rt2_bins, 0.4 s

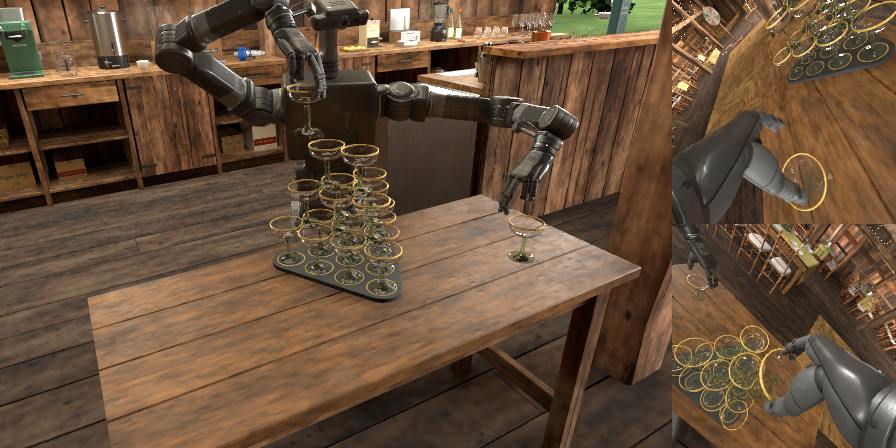R 419 -82 1208, 0 -1 -100, 82 57 -1, 78, tips 15 4 125, 24 98 126, 6 96 125, -10 43 56, -22 42 51. L 467 455 907, 0 0 -100, -53 85 0, 96, tips 15 12 123, 24 -106 124, 6 -106 125, -10 -40 66, -21 -39 59. Base. Camera 1598 -119 1423, -90 8 -43, 9 100 -2

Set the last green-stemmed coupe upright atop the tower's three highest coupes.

0 113 194 124 128 128 144 85 128 128 128 128 128 128 128 128 128 128 128 128 128 128 128 127 151 107 127 129 118 0 128 128 128 128 128 128 128 128 128 128 128 128 128 128 128 128 128 128
